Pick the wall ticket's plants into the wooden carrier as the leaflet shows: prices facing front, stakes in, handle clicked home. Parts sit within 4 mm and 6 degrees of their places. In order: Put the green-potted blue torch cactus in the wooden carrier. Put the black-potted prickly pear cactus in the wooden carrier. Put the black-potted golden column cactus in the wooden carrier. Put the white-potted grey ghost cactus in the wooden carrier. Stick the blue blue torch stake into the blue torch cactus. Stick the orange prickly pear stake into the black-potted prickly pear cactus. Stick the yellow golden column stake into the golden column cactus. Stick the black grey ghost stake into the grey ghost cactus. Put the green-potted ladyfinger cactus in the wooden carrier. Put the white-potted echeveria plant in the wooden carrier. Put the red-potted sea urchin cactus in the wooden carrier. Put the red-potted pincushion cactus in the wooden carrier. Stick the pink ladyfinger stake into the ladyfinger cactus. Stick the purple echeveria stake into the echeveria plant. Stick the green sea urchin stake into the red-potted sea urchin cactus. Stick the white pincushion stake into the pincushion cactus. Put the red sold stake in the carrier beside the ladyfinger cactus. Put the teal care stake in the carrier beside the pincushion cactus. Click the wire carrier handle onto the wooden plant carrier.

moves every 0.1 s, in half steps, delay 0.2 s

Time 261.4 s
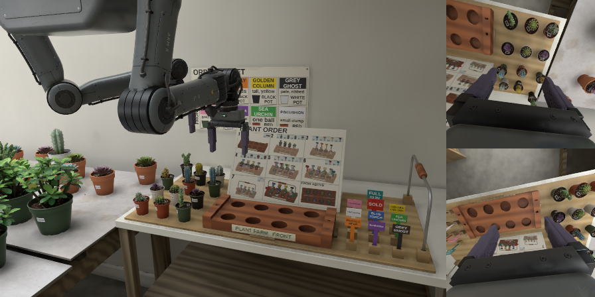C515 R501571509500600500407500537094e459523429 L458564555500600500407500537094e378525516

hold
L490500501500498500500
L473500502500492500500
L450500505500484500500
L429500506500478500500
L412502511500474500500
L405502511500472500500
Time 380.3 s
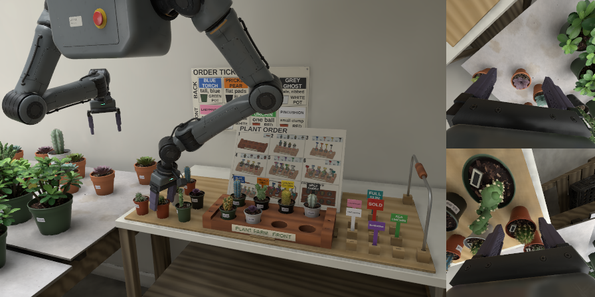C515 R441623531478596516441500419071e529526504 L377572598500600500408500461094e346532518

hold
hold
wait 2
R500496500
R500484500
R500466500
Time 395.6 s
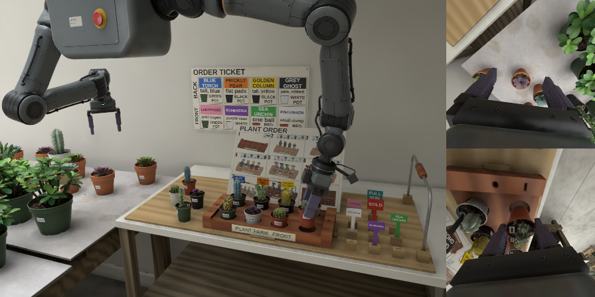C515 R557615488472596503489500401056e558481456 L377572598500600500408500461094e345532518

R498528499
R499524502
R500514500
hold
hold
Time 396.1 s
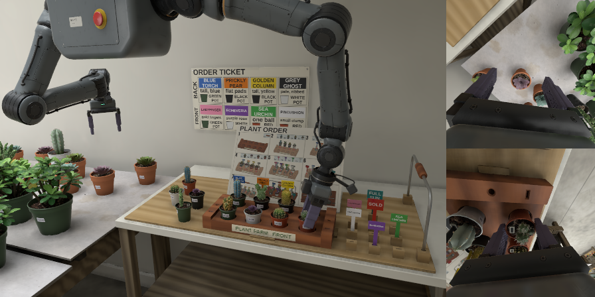C515 R557621488472596503489500401056e558486459 L377572598500600500408500461094e345532518

hold
R500500500500500500516
hold
hold
hold
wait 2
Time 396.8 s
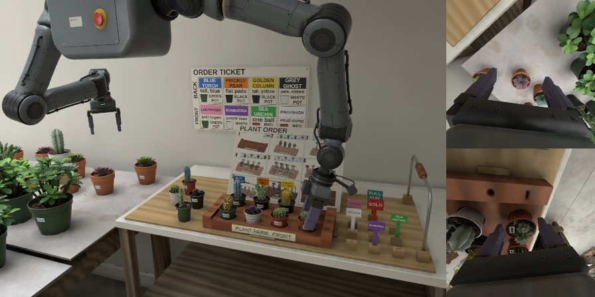C515 R558621488472596503489500401072e558486459 L377572598500600500408500461094e345532518

R500496500
R500482500
R502462501
R513438505
R530424511501502498460
R559436518497508490460
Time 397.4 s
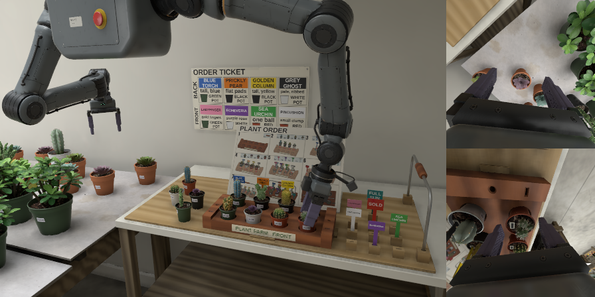C515 R558615488472596503489500401072e558480455 L377572598500600500408500461094e345532518

R584456526495516485460
R598478535495520481500
R605494534493522478500
R599500532495522479462
R591500531495520479500
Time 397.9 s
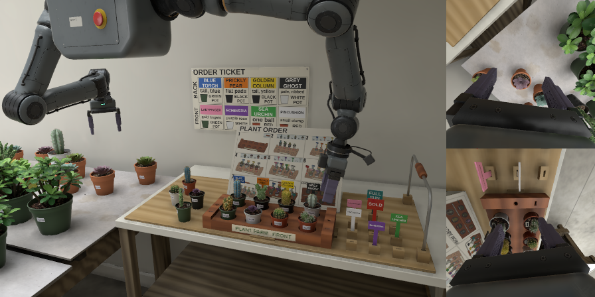C515 R578603494485599502477499403056e560477456 L377572598500600500408500461094e345532518

R569500522496514483500
R546500515498508489500
R523500507
R508502501499502497500
hold
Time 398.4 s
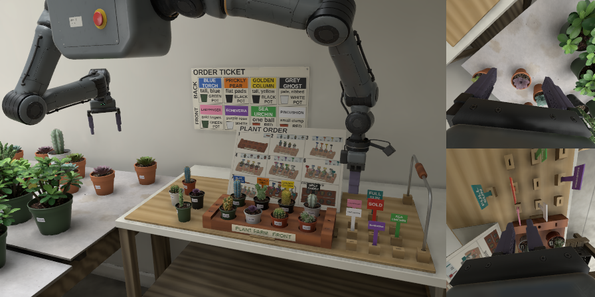C515 R597603501500600500463500407026e561480463 L377572598500600500408500461094e345532518

R498500499
hold
hold
hold
R500514500
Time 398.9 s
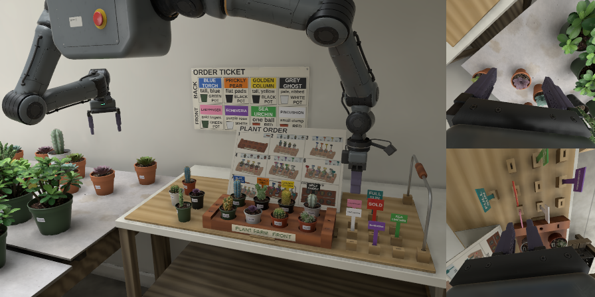C515 R598603501500600500463500407026e561480463 L377572598500600500408500461094e345532518

R501526498
R498532499
R498532499
R498530499
R500524500e500512517
